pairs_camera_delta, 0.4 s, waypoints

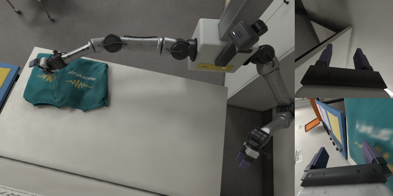R -658 -183 1122, -90 15 42, 44 30 85, 94. L 508 350 989, -38 88 28, -23 21 -95, 60. Base. Camera 1138, 3 -34 -94

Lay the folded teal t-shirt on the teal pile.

R: position x=-1 y=+4 z=+11 | L: position x=+0 y=+0 z=+0 rotation rx=-0.1 ry=+0.2 rz=+0.0 | base forward=+0 left=+0 turn_left=+0.0
